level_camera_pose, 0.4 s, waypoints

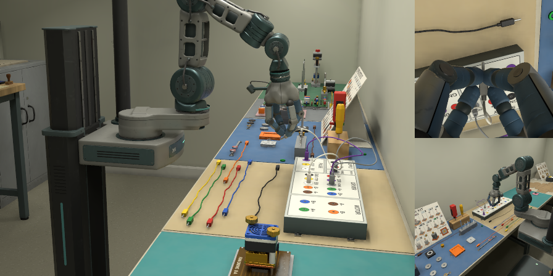R 242 373 1582, 14 99 9, 92 -17 35, 13, tips 0 -12 156, 10 0 157, 0 20 157, -20 0 157. Base. Camera 525, 0 24 97, 100 -1 0
R560593646514599509592483535013t500500500i500500500m500500500r500500500 B500500500

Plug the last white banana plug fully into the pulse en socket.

R570596638543590494579465550009t500501499i496500498m500499499r502500499
